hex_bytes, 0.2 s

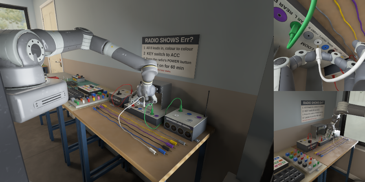R 50 372 908, -6 92 40, -100 -9 4, 8, tips 0 -18 157, 30 94 176, 0 13 160, -30 95 176. Base. Camera 1323, 0 29 96, 100 -1 0

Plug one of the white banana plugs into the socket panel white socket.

81D807836824838891FFF800800800800800800800800800800800800800800800
